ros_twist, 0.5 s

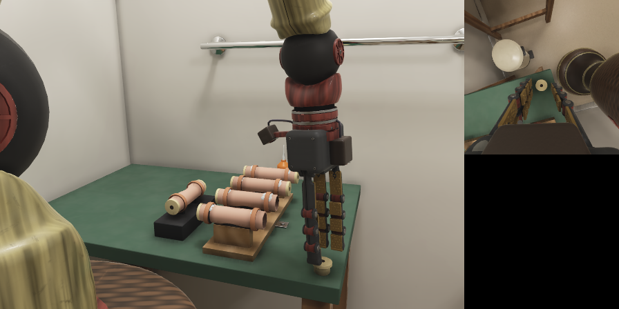R 309 -331 49, -5 -8 -100, -79 61 -1, 44. Camera -233 -183 336, 97 -3 -26, -4 -100 -2

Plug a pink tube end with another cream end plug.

twist: {linear: {x: 0.002, y: 0.000, z: -0.020}, angular: {x: 0.01, y: 0.01, z: 0.00}}
gripper: {position: 0.020}
